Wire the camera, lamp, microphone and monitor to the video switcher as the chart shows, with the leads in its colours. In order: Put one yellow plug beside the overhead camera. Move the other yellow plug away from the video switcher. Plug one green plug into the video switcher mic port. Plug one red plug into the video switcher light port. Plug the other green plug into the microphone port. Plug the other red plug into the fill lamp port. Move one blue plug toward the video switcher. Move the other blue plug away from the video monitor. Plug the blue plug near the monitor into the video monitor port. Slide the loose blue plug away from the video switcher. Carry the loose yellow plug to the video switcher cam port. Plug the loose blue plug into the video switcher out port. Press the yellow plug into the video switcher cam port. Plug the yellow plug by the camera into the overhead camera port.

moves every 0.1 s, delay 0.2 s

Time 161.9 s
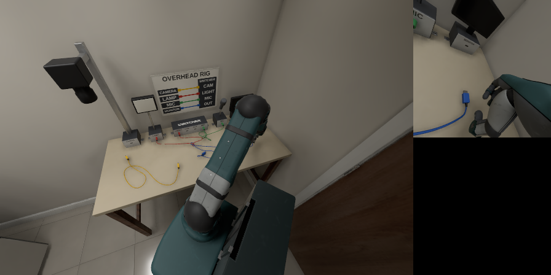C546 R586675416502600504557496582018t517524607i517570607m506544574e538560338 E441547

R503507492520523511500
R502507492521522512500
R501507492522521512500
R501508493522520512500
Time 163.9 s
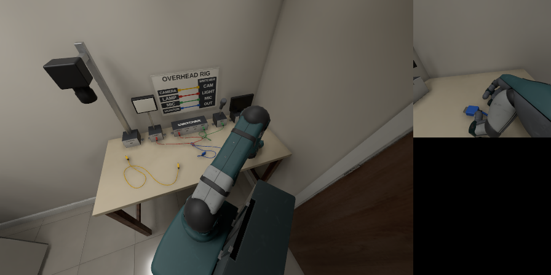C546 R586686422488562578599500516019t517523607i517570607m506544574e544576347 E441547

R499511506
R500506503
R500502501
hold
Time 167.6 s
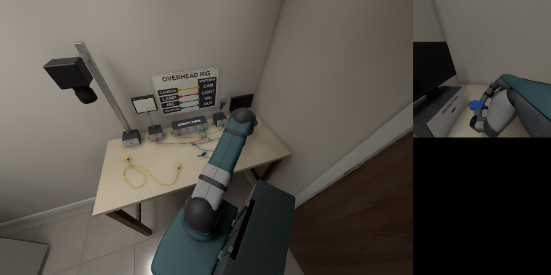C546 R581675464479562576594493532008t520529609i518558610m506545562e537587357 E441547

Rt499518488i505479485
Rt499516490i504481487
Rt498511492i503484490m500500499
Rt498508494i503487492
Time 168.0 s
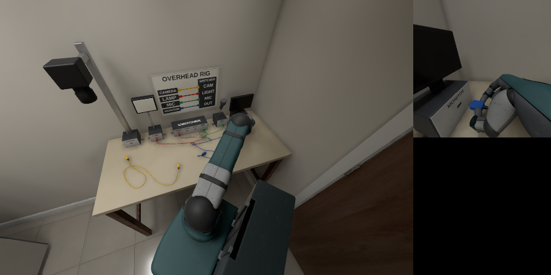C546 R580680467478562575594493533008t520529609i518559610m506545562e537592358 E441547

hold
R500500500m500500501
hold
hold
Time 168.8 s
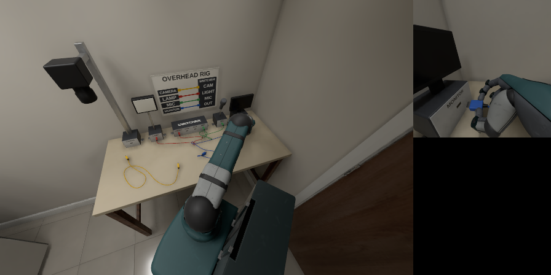C546 R580680467478562575594493533007t517530608i524558610m506545562e537592358 E441547

hold
Ri495486491
hold
hold
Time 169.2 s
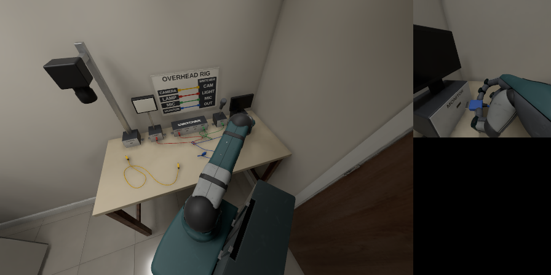C546 R580680467478562575594493533007t517530609i526558610m506545562e537592358 E441547

R500500500500500500500t503508495i500486492
hold
hold
hold
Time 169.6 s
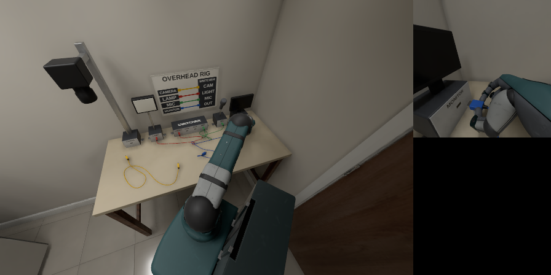C546 R580680467478562575594493533008t520530609i521559610m506545562e537592358 E441547

hold
hold
hold
hold
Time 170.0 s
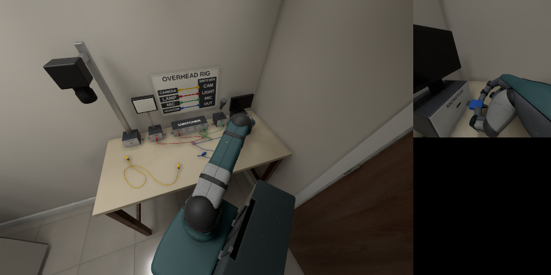C546 R580680467478562575594493533008t520530608i522559610m506545562e537592358 E441547

hold
hold
hold
R499502506497499501500
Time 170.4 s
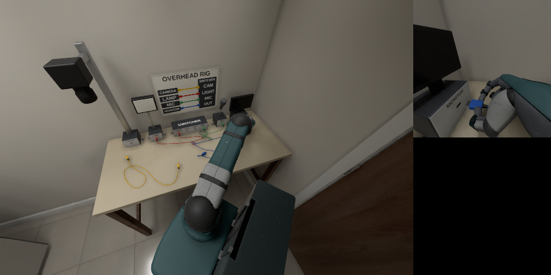C546 R580680467478562575594493533008t521530608i522559610m506545562e537592358 E441547

R498504513494498501500
R498504514495498500500
R499502510497499500500i499485490
R499501505t501507495i499486491
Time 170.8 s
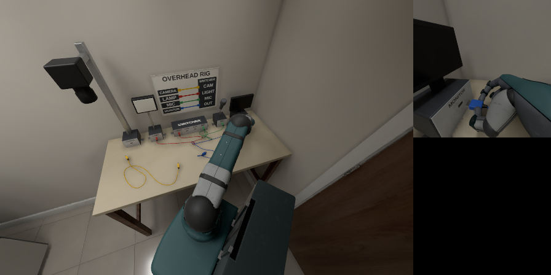C546 R579682471476566572593495535008t521530608i522559610m506545562e537595360 E441547

R499500501500500500500
hold
R500499500
Rt499508495i503487492
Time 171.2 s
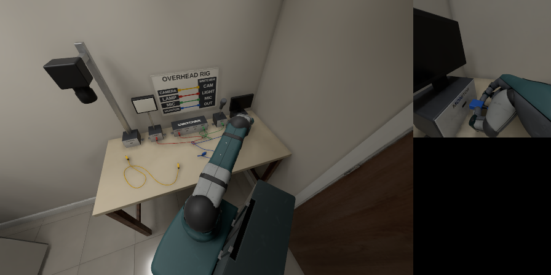C546 R579682472475567570593496536008t522529608i518559610m506545562e537596360 E441547

hold
hold
Ri498485490
hold
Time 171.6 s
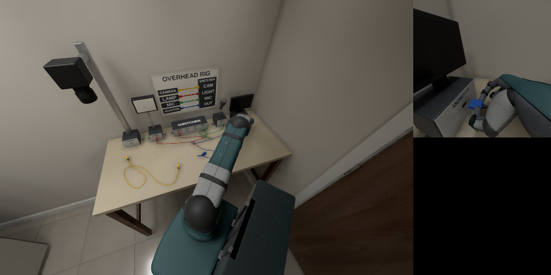C546 R579682472475567570593496536008t521529608i524559610m506545562e537596360 E441547

hold
R497500501
R495501501500499500500
R496502502
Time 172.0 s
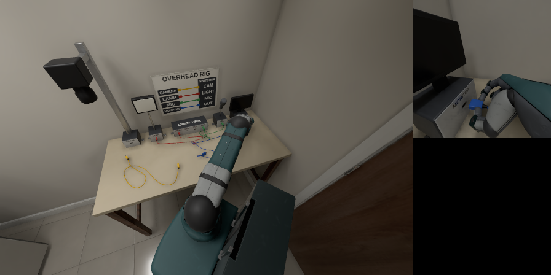C546 R579682472475567570593496536008t520529608i522559610m506545562e536596360 E441547

R499502503
R501502503
hold
R499499501
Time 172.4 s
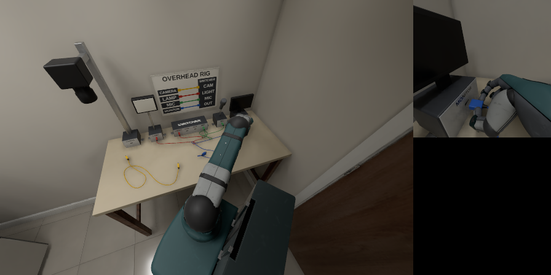C546 R578683474475567570593496537008t520529608i522559610m506545562e536598361 E441547

R498498501
R499500501
R500501502t502510494i500484489
R500500502t502512493i500482488
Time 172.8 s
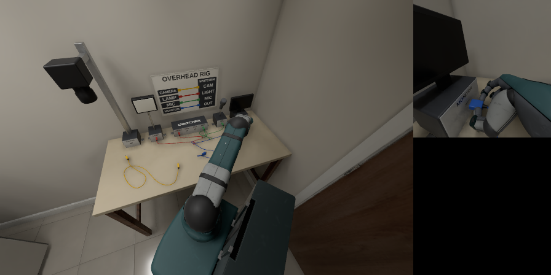C546 R577683474475567570593496537008t520529608i522559610m506545562e536598361 E441547

R499499502t503514492i502481487
Rt502516491i504480486
R501500502t502518489i505479485
Rt501519489i505478485
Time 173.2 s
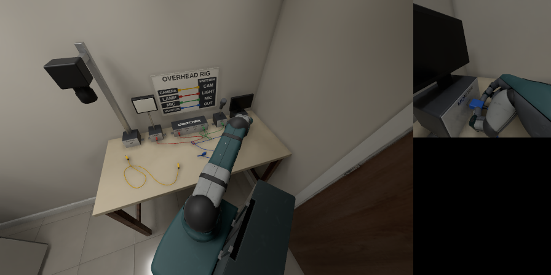C546 R577683474474567570593496537008t521529608i518559609m506545562e536598361 E441547

hold
hold
hold
R501499504500500500500
R500499505
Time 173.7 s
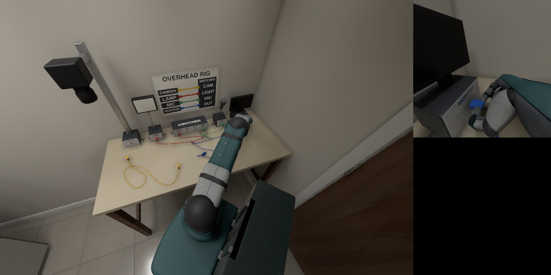C546 R577683474475566570593496537008t522529608i518558609m506545562e536598361 E441547

R498499507500499500500
R498499508
R498499509t498519488
R497500510
